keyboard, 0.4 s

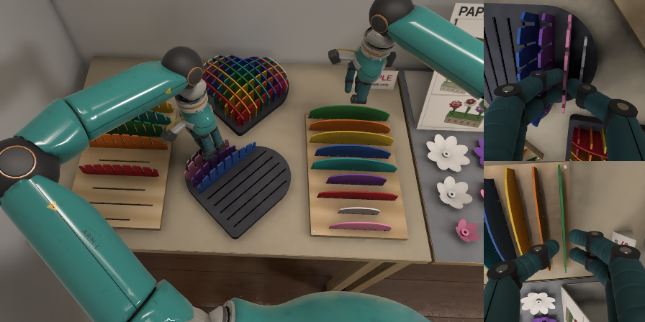R 265 694 539, 1 100 5, 4 -5 100, 10, tips 0 -14 146, 12 13 147, -12 13 147. L -68 739 416, 12 99 -12, -67 17 72, 1, tips 0 10 145, 12 -8 147, -12 -9 147. Base. Camera 819, 1 89 46, 100 -1 0

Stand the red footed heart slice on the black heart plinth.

L> z5 thumb 0 2 -1 index 0 -3 0 middle 0 -2 -1
